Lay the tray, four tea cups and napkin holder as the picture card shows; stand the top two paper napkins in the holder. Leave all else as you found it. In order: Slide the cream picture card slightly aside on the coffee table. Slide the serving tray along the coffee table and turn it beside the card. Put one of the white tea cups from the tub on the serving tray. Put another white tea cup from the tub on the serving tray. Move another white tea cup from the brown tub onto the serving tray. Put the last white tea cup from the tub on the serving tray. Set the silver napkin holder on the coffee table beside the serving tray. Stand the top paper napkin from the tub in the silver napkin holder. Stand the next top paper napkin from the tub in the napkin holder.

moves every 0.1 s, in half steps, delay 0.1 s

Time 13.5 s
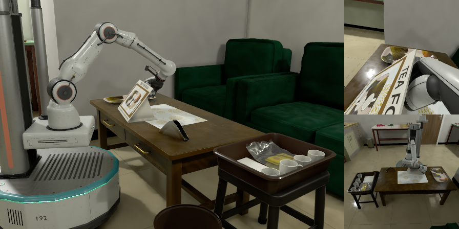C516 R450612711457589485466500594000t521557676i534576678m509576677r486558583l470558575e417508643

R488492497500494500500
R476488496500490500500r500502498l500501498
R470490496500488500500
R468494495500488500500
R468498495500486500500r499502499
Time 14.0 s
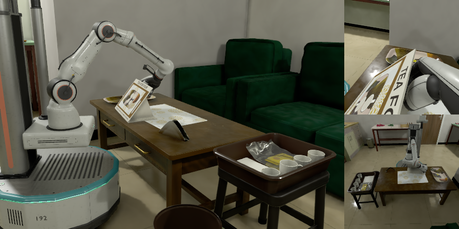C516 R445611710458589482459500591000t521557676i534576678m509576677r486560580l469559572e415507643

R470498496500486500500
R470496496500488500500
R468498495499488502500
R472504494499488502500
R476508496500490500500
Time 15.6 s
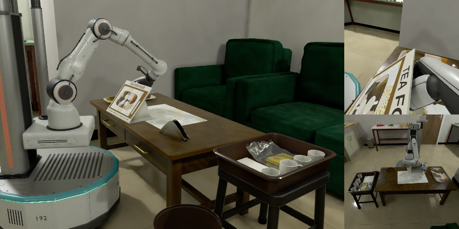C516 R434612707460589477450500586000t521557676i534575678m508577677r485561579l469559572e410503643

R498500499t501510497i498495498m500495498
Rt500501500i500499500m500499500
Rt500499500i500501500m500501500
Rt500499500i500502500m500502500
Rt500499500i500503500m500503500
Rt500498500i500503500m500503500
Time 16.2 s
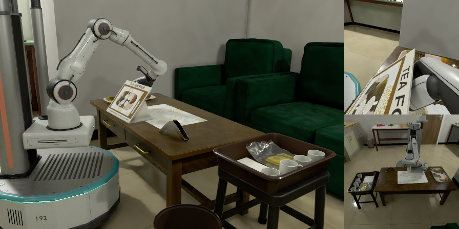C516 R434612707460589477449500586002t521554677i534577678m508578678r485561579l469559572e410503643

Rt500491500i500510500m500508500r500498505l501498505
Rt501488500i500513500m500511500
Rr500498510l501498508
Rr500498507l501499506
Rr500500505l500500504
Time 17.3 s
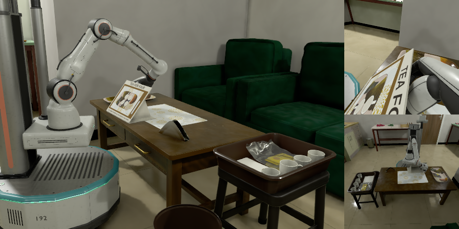C516 R436612708461589477449500586028t522542677i534591678m508591678r486557594l470556584e410504643

R548480528507500490500
R545480541506500487500
R531480560505500483500
R502482582503500480500
R466488599502500480500
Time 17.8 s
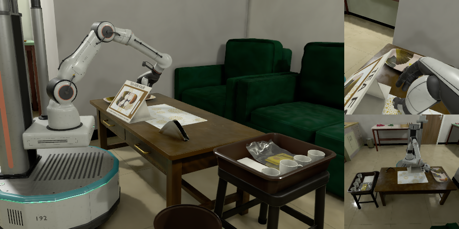C516 R448607721472594481449502586028t522542677i534591678m508591678r486557594l470555585e413507647

R442492611502498480500
R433492612502498480500
R433492614502498480500
R433494614502498480500
R434494612502496478500
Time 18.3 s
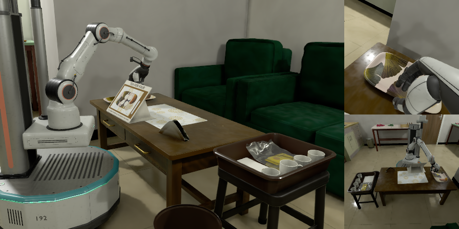C516 R434606751490597479449513585028t522542677i534591678m508591678r486557594l470555585e404508658

R433494614502496478500
R435494613501496480500
R437496609501496482500
R446496591502496484500
R456496569503498488500
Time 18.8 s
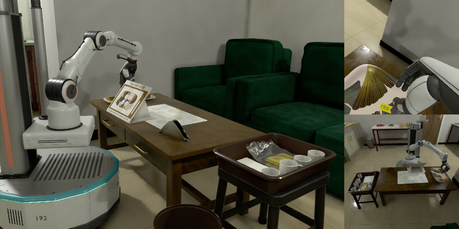C516 R418605781509597477449524582028t522542677i534591678m508591678r486557594l470555585e395519675

R474496543504498493500
R486498519
R497498503502500499500
hold
hold
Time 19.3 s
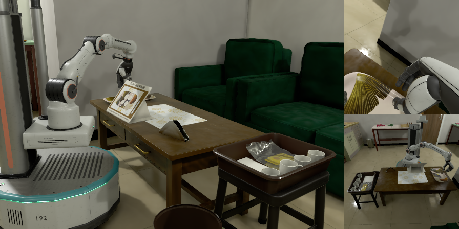C516 R414605789514597478449526582028t522542677i534591678m508591678r486557594l470555585e392525681

R501522502
R503544505
R503552503500498500500
R501540502
R500522500
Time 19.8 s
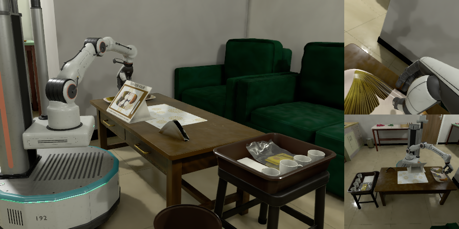C516 R415614790514597478448526582028t522542677i534591678m508591678r486557594l470555585e393528683

hold
hold
hold
hold
R499502498
R499506498
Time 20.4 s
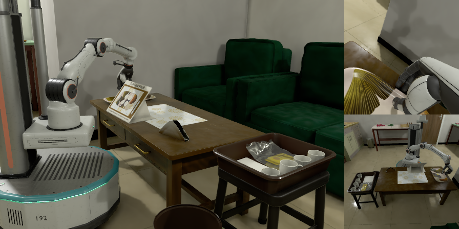C516 R415616790514597478448526582028t522542677i534591678m508591678r486557594l470555585e393528683

R500506500
R500506500
R500506500
R501508498
R499508498
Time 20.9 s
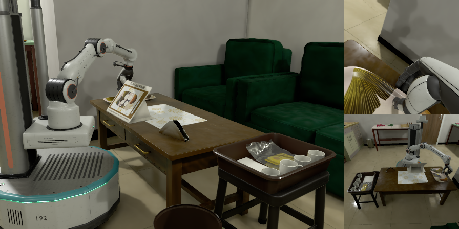C516 R415618790514597478448526582028t522542677i534591678m508591678r486557594l470555585e393529683

R501498498
Ri500501500
R499498498
hold
hold
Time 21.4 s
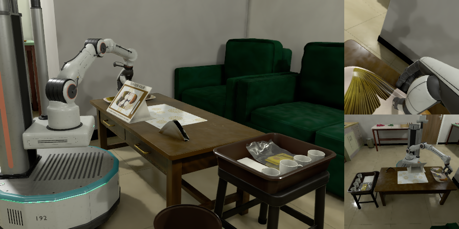C516 R414618790514597478448526582028t522542677i534591678m508591678r486557594l470555585e393529683

hold
R501496498t500503500i500499500m501498500
Rt500505500i500496500m501496500
Rm500496500
R500498500t500505500i500496500m500495500
Rt500504500i500496500m500495500
R500500500t500504500i500496500m500495500
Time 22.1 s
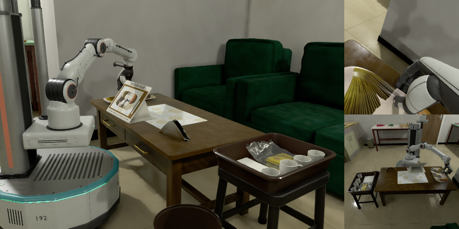C516 R415618790514597478448526582018t522547677i534587678m509586678r486557594l470555585e393529683

Rt499504500i500496500m499500500
R499500498t499504500i500496500m500502500
R499500498t500504500i500496500
Rt500501500i499500500m500499500
Rt501509497i499497498m500495498r500500498l500500498
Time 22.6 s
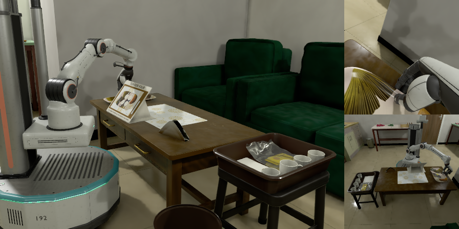C516 R415618790514597478448526582009t521552677i534581678m509585678r486557594l470555585e393529683

R502498499500502500500t502518493i498492497m499491496r500500496l501500496
R515490498500504500500t503524491i498488496m499490496r500500496l501501496
R532480496500508500500t502521492m499490496r500500496l501501496
R549480495500512500500t502521492i498488496r500500496l501501496
R562486492500516500500r500501496
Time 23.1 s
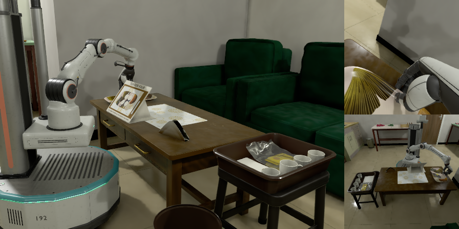C516 R418617790513597478451526583004t521556676i534580678m508581677r486557589l470556580e394529683

R565494489500516500500t502522492r500501496l500501497
R567496490502516501500r500501496l500501497
R566498487502518501500
R568496486501518498500r500501497l500501497
R565498483501518498500
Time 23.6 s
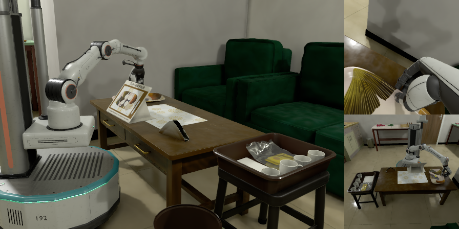C516 R436615787509597476465526590003t521556676i534580678m508581677r486558583l470558575e402532682

R563498482500518500500r499502498l500501498
R564498480500518500500
R562498478501518498500
R563496474502520499500i497488496r500502498l500501500
R561496473502520499500
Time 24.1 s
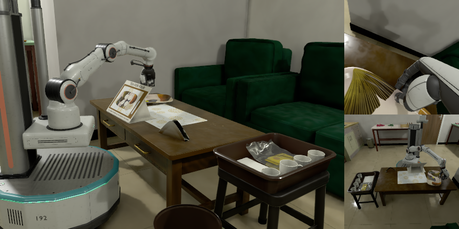C516 R453615782505596474482526595003t521556676i534580678m508581677r486560580l469559572e409535680

R560498471501518498500
R559498467500520500500
R560496465501520498500
R558496464501520498500
R554496463501520498500
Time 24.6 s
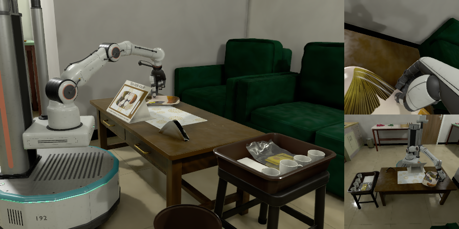C516 R470615774499597474501526597003t521556676i533580678m508580677r486561579l468560572e414534675

R554498457501520498500
R552496454501520498500
R548496453500520500500
R547496451501520498500
R543496450501520498500
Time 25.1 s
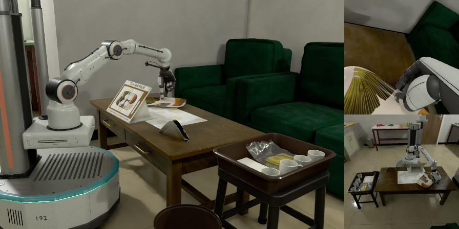C516 R485615762494597475520526594003t521556676i533580678m508580677r486561579l468560572e419530669

R542496445501520498500
R541498443500520500500
R534498443500520500500
R533496443501520498500
R529496440501520498500
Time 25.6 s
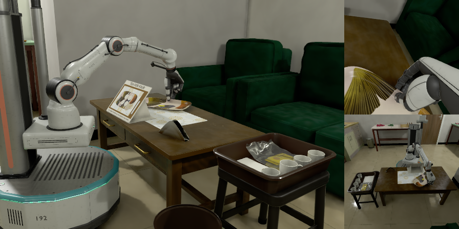C516 R496615747489597477539526588003t521556676i533580678m508580677r486561579l468560572e421524662

R528498437500520500500
R526498437498520499500
R524496436499518498500
R520496435501518498500
R516496434500518500500
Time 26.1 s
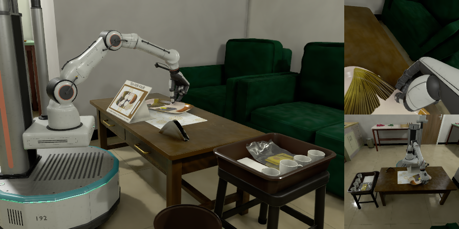C516 R503615731485597479555526579003t521556676i533580678m508580677r486561579l468560572e420516653

R514498433498518499500
R512498433498518499500
R512496433500518500500t501522492i498488495m500492497
R511498432501516498500
R506504433498516499500
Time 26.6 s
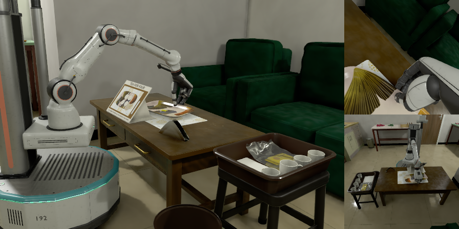C516 R507615713481597483569526568003t521556676i533580678m508580677r486561579l468560572e418510644

R504508435498516499500
R503510445498512499500
R501508459500510500500
R500504477
hold
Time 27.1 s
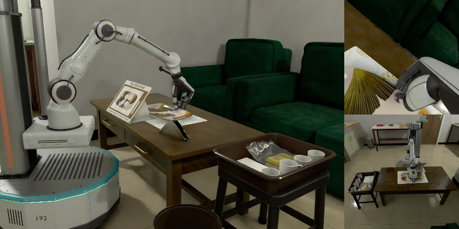C516 R508618697479597485578526558004t521556676i533580678m509581677r486561579l468560572e416505638

hold
R498498499
Rt501516494i499490496m500493497
Rt500505498i500497499m500498499
Rt500499500i500501500m500501500
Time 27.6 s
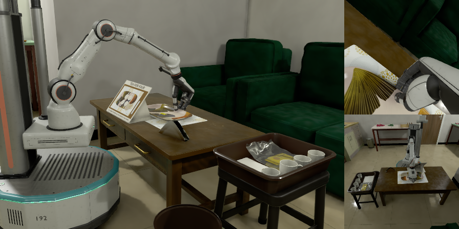C516 R508618696479597485578526557004t521555676i534581678m509581677r486561579l468560572e416505638

Rt500499500i499501500m500501500
Rt500499500i499502500m500502500
Rt500498500i500502500m500502500
Rt500493500i500505500m500505500r500499502l500499502
Rt500490500i500506500m500507500l500500504
Ri500505500m500505500r500497508l501498505
Rr500498505l502497508
